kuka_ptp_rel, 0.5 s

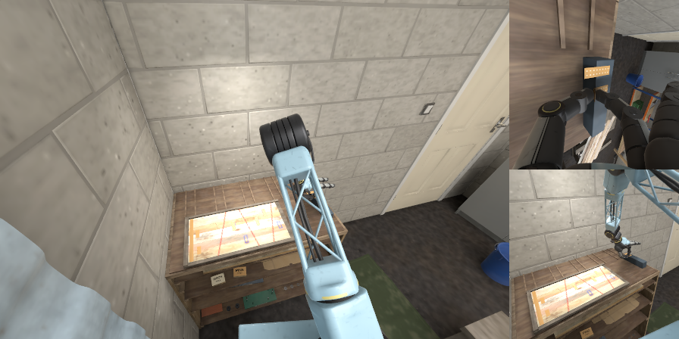R joints -16 52 -25 96 -32 31 105, 797 -183 76, 13 -57 -81, 18 -79 59, 0, tips 0 -12 176, 30 122 159, 0 10 179, -30 125 157. Torso joints 570. Base. Camera 26 199 885, 79 -4 -61, -5 -100 0

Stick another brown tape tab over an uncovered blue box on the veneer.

PTP_REL {A1 2.05, A2 -1.76, A3 1.66, A4 -0.08, A5 0.92, A6 0.65, A7 -2.52}
SET_thumb({thumb_x 0.0, thumb_y 4.4, thumb_z -2.9})
SET_index({index_x 0.0, index_y -13.9, index_z 10.5})
SET_middle({middle_x 0.0, middle_y -8.8, middle_z -5.0})
SET_ring({ring_x 0.0, ring_y -12.5, ring_z 9.8})
